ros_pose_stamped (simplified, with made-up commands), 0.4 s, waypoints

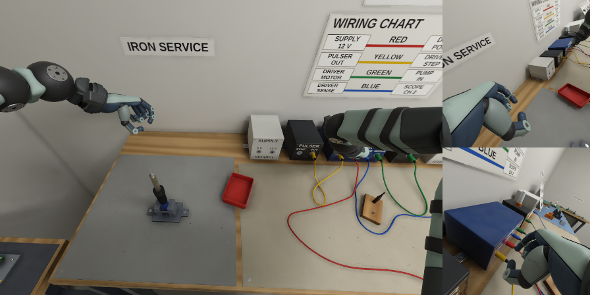R 586 -423 89, 44 -6 -90, 2 -100 8, 11, tips 13 23 90, 14 56 92, 6 37 59, -9 34 53. L 521 192 252, -18 -41 -90, -91 41 -1, 12, tips 14 -22 91, 14 -57 92, 5 -36 63, -8 -34 56. Base. Head 0 45. Camera 136 0 569, 70 0 -71, 0 -100 0
right_pose: {position: {x: 0.5861, y: -0.4230, z: 0.0894}, orientation: {x: 0.973, y: 0.019, z: 0.226, w: 0.034}}
right_gripper: {position: 0.0115}
right_thumb: {thumb_x: 0.0130, thumb_y: 0.0227, thumb_z: 0.0904}
right_index: {index_x: 0.0143, index_y: 0.0562, index_z: 0.0920}
right_middle: {middle_x: 0.0055, middle_y: 0.0374, middle_z: 0.0594}
right_ring: {ring_x: -0.0088, ring_y: 0.0340, ring_z: 0.0531}
left_pose: {position: {x: 0.5214, y: 0.1923, z: 0.2520}, orientation: {x: 0.530, y: -0.817, z: 0.126, w: 0.189}}
left_gripper: {position: 0.0116}
left_thumb: {thumb_x: 0.0144, thumb_y: -0.0225, thumb_z: 0.0908}
left_index: {index_x: 0.0144, index_y: -0.0569, index_z: 0.0915}
left_middle: {middle_x: 0.0055, middle_y: -0.0364, middle_z: 0.0625}
left_ring: {ring_x: -0.0083, ring_y: -0.0340, ring_z: 0.0559}
base: {forward: 0.0000, left: 0.0000, turn_left: 0.000}
head: {pan: 0.000, tilt: 0.787}

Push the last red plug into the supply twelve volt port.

right_pose: {position: {x: 0.5751, y: -0.3997, z: 0.1167}, orientation: {x: 0.959, y: 0.165, z: 0.228, w: -0.007}}
right_gripper: {position: 0.0117}
right_thumb: {thumb_x: 0.0143, thumb_y: 0.0224, thumb_z: 0.0910}
right_index: {index_x: 0.0143, index_y: 0.0566, index_z: 0.0919}
right_middle: {middle_x: 0.0055, middle_y: 0.0373, middle_z: 0.0616}
right_ring: {ring_x: -0.0088, ring_y: 0.0335, ring_z: 0.0556}
left_pose: {position: {x: 0.5033, y: 0.1551, z: 0.2426}, orientation: {x: 0.543, y: -0.807, z: 0.132, w: 0.190}}
left_gripper: {position: 0.0122}
left_thumb: {thumb_x: 0.0145, thumb_y: -0.0224, thumb_z: 0.0908}
left_index: {index_x: 0.0139, index_y: -0.0572, index_z: 0.0915}
left_middle: {middle_x: 0.0055, middle_y: -0.0362, middle_z: 0.0624}
left_ring: {ring_x: -0.0083, ring_y: -0.0342, ring_z: 0.0561}
